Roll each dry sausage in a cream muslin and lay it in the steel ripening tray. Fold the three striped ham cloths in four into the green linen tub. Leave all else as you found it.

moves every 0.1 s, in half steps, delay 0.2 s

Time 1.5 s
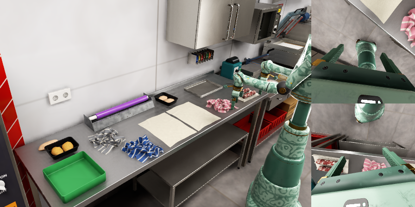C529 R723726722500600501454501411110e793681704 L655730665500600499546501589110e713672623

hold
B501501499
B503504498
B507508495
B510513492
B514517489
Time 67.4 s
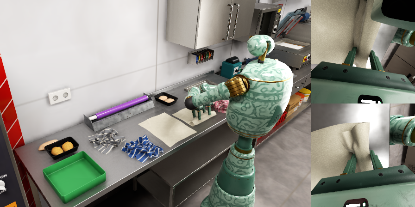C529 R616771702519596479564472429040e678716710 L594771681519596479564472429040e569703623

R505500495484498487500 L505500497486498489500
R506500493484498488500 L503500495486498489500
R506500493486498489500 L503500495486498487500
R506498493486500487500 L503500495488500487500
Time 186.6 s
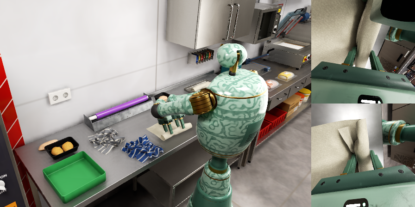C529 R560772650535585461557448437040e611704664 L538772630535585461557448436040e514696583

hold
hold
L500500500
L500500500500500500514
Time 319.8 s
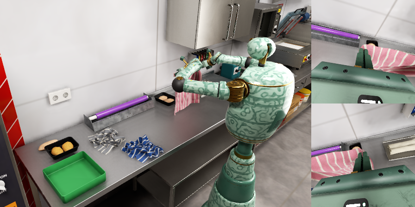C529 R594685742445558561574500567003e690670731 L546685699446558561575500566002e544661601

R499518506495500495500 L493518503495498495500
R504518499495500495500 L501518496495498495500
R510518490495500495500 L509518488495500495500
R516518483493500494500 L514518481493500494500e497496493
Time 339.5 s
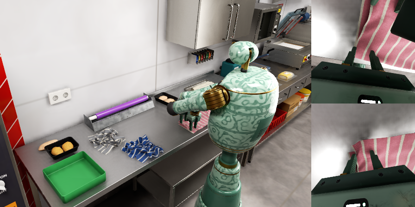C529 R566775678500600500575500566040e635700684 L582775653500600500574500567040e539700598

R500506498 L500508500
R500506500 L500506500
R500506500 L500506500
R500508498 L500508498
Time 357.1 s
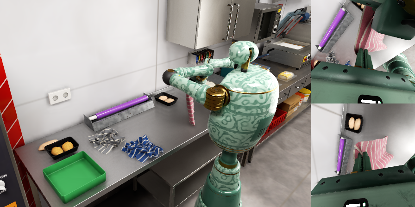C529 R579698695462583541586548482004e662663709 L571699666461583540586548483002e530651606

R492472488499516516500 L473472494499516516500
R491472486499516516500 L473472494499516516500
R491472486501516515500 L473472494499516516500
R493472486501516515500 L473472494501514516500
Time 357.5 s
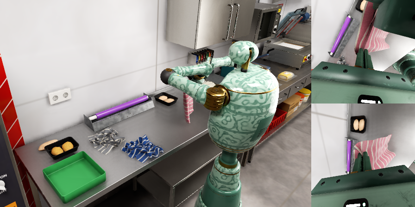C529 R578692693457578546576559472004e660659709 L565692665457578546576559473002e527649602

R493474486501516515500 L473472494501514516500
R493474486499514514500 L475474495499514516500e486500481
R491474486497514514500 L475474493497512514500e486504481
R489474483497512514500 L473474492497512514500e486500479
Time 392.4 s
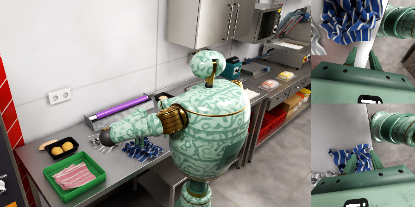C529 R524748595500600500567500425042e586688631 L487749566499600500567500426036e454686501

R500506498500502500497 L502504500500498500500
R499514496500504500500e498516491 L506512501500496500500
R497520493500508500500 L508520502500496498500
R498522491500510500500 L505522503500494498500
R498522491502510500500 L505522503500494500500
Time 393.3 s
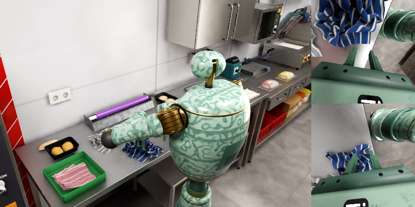C529 R523754594500600500561500421036e585693628 L488754566500600500570500429036e456690502

R499528494500512500500 L505528503500494500500e515522499
R499528496500510500500 L504530503500492500500
R498530498500510500497 L502530500500492500500
R500530498502510500500 L502530500
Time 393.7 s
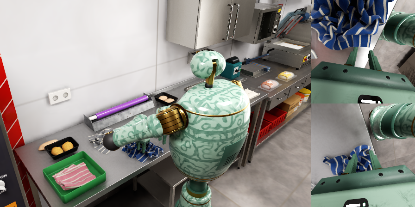C529 R522760592500600500554500416036e585696626 L489760567500600500573500432033e459694502

R500528498 L502528500502498500500
R500526498500502500500 L502528498
R500526500 L500526498
R500524500 L500524498
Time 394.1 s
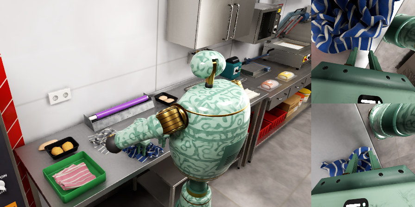C529 R522767592500600501548500412033e585699623 L490767567501600500576499435033e461697502

R502524500 L500522500
R500520500 L500520500
R500518500 L500518500
L500512500
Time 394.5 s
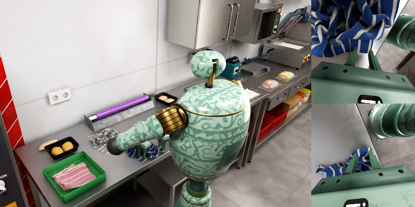C529 R522773592501600500548500412033e585701621 L490773567500600500576500436033e463699502

hold
hold
hold
R500502500
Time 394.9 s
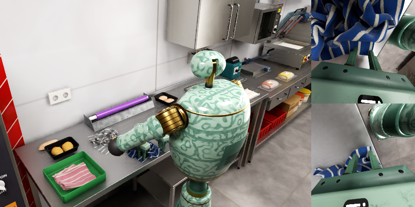C529 R522775592500600500548500412033e585702620 L490775567500600500576500436033e464701502

R500504498 L500502500
R502506498 L500506500
R502506498 L502506500
R500506500 L500506498
R500506500 L500506498
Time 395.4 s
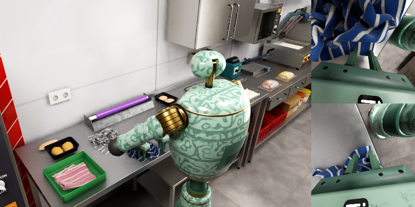C529 R522776592500600500548500412033e585703620 L490776567500600500576500436033e464701502

R500506500 L500506498
R500506500 L502506500
R500506500 L500506500
L500508500
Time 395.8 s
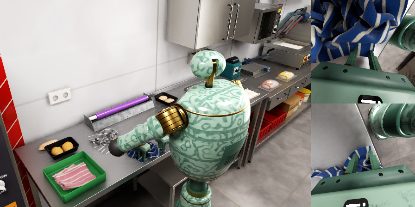C529 R522777592500600500548500412033e585703619 L490777567500600500576500435033e464701502

R500506500500502500495 L500508500500498500495
hold
L500506498
hold
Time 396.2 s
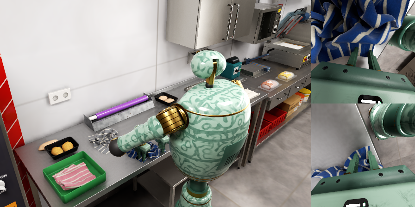C529 R522777592500600501547501412028e585703619 L490777567500600501577501436028e465701502

R502504500498500500495 L500504498498500500495
L500506498
R502506500500500498500
hold
R502506500500500498496 L500504498500500498496
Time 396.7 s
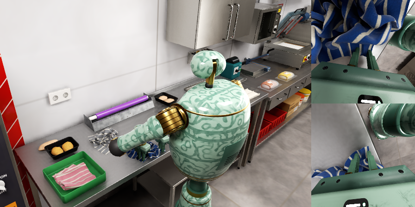C529 R522777592500600500547500412023e586703620 L490777567500600500577500436023e465702502

hold
L500506498
R502504498
R502504498500500500495 L500506498500500500495
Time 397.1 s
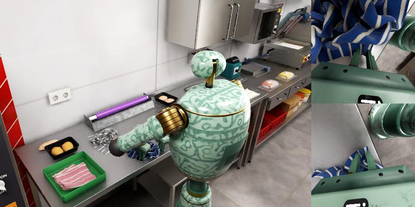C529 R522777592500600501547501412020e585703619 L490777567501600500577500436019e464701502

hold
R500506500
L500504498
R502506500498500500495 L500504498500502500496
L500506498
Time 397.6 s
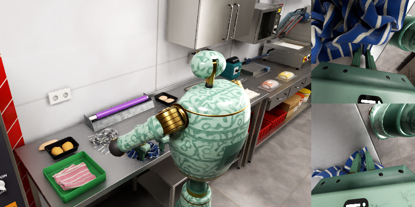C529 R522777592500600501547501412015e585703619 L490777567500600501577500436014e464702502

hold
R502504500500500498500
R502506500500500498497 L498506498498498500496
R500506500500500500497
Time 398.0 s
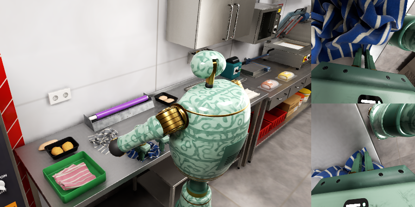C529 R522777592500600500547500412010e586703619 L490777567500600501576500436010e464702502

R500506500500500500500 L500506500500500500504
hold
R500504500500500498495 L500506498500500500495
hold
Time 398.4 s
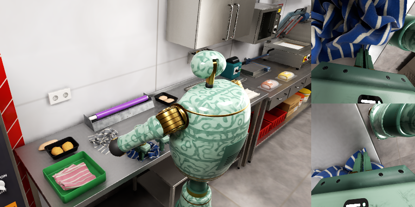C529 R522777592500600500547500412005e586703619 L490777567500600500577500436004e465702502

R500506500
hold
hold
hold
hold
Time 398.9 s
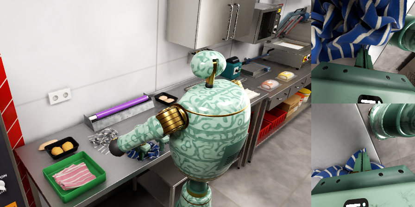C529 R522777592500600501547500412002e585703619 L490777567500600501577500436002e465702502

R502504500
hold
R500506500
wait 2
R502494500500498500500 L498494498498502500500
R502482500 L496480497
R502472502500496500500 L496470497500504498500
R504466503498496500500 L498466498500504500500
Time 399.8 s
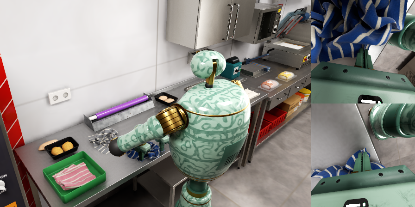C529 R522776592500600501548500412002e585703620 L490776567500600500576500435002e464701502

R503464505498494500500 L500464498500504500500
R503464507500494500500 L500464500500504500500
R505464507500492500500 L498464502500506500500
R506462511502492500500 L500462502500506500500
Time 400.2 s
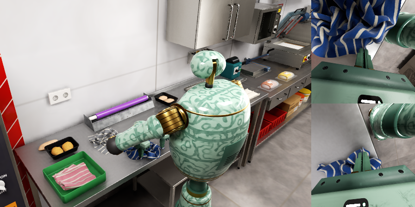C529 R522769593500600500551500414002e586700623 L489769567500600500575500433002e462698501

R507460516502492500500 L499460504500506500500
R508460518502492500500 L499460504500506502500
R512460523500490500500 L499460504502506502500
R513460525502490500500 L497460504502506502500
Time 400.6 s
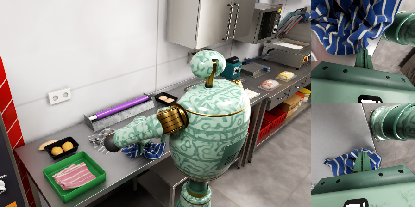C529 R524761595500600501556501417002e587696626 L489761567500600501572500430002e459695502

R515460528502490502500 L497458505502508500500
R515460526502490500500 L499460506500508500500
R517460526502490500500 L501460504500508500500
R519462524502490500500 L504460503502506502500
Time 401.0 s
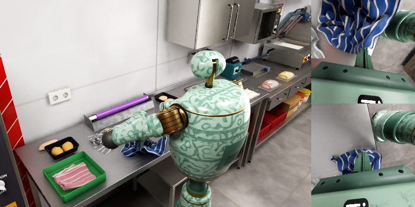C529 R526753601498600502561503421002e591691631 L488753569499600502568502427002e457690503

R524460523 L504460503
R526460520 L507462504
R526462520502498500500 L512462502
R528464520 L514462503502500502500
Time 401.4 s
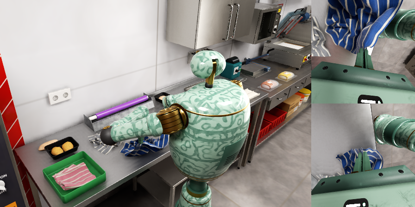C529 R531745606498600503565504425002e595686636 L489745569498600503566504425002e455686504

R531464519 L516464503
R531464517502500502500 L520464504
R531466517 L522466505502498500500
R533468517 L522468503
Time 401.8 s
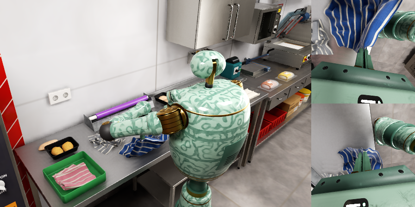C529 R536738609497600504566505425002e601680640 L491738570497600503566505425002e454682507

R531470517502498500500 L520470502
R532472515 L520472502502500502500
R530474512 L522474501
R533476509 L523476499
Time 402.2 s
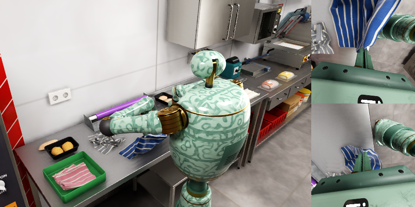C529 R543731613495600505566507426002e609675642 L496731571496600505567506426002e453678510

R534480505500500500500 L525478497
R532480505502500500500 L525480497
R532482503 L527482498
R531484500 L525482497
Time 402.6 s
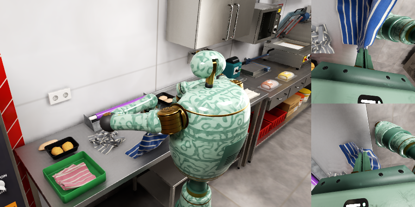C529 R550726615495600505566507426002e616671643 L501726571495600505567507426002e453674514

R531486500 L526484495502500502500e505494517
R527488499 L521488496
R516492499 L513494497
L504496499
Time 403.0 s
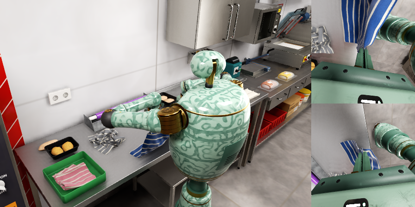C529 R556723616495600506566508426002e623668644 L506723570495600506567508426002e454671518

hold
R498500500502500502500
hold
hold
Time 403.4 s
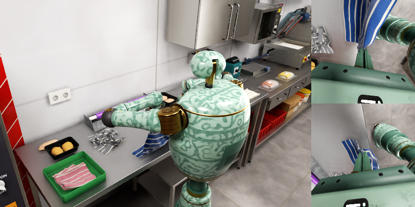C529 R557722615495600506566508426002e625668644 L507722570494600506567508426002e455671519

R502498498
hold
hold
R500492500e498494500 L500492500e498476502
R500478500e498476500 L502478500e495446503
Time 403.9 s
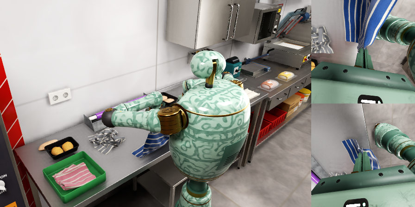C529 R557722615494600507566509426002e625668644 L507722570494600506567508426002e455671519

R500464500e498456500 L502464500e495426503
R500454498e500444500 L500454498e497416504
R500446498e500440502 L500446498e497412504
R500446500e500442502 L500444500e498418502
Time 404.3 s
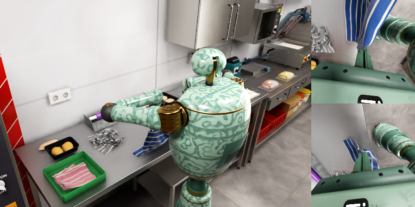C529 R557718616494600507566509426002e625663644 L507718570494600506567508426002e454661520

R502452500e500448500 L500450500e500432502
R502458500e500454500 L500456500e500442500
R500460498e498458500 L500460500e500446500
R500458498e498456500 L500460500e502444500
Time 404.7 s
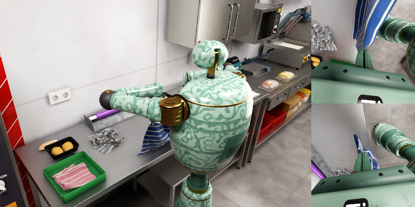C529 R557707615494600507566509426002e625651644 L507707570494600506566508426002e454645521

R500458500e498454500 L500458500e502444500
R500458500e500452500 L502458498e502444500
R500458500e498454500 L502458498e502442500
R500458500e498454500 L502456500e502442502
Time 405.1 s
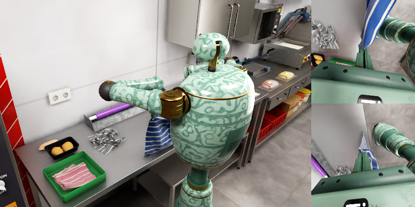C529 R557699615494600507566509426002e625642644 L507699570494600506567508426002e454633521

R500460498e500454500 L500458500e502444500
R500460498e500454500 L500460498e502442500
R500462498e500456500 L500464498e502442502
R500472500e500464500 L500472500e504450503
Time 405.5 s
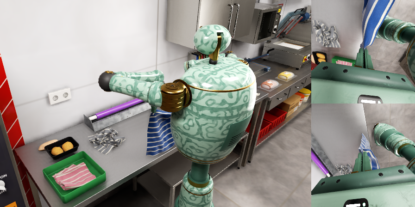C529 R557690615494600507566509426002e625632644 L507690570494600506566508426002e454621522

Re500480500 Le502468502
R502496500
hold
L500498498
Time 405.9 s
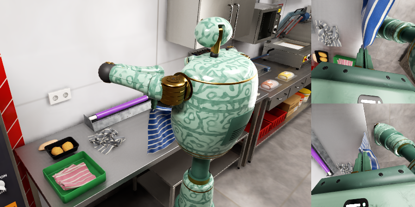C529 R557685615494600507566509426002e625625644 L507685570494600506566508426002e455612523

hold
hold
hold
hold
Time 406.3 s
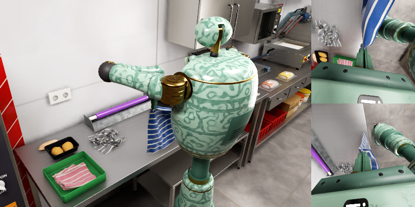C529 R557685616494600506566509426002e625625644 L507685570494600506566508426002e455611523

hold
hold
hold
hold
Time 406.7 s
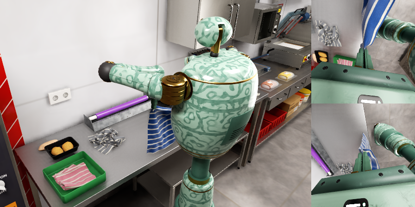C529 R557685616494600507566509426002e625625644 L507685570494600506566508426002e455611523

hold
hold
hold
R507500495496498497500 L505500495498500498500
R514500491495498495500 L511500488497500495500
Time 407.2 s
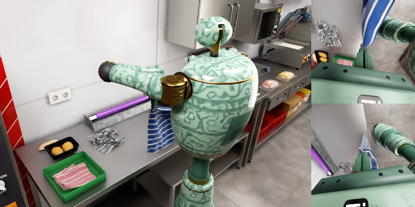C529 R557685616494600507566509426002e625625644 L507685570494600506566508426002e455611523

R519500490493500492500 L513500484493500492500
R521500488491500492500 L516500483491500492500
R521500488489500492500 L516500481491500492500
R523500486490500490500 L519502479491500492500
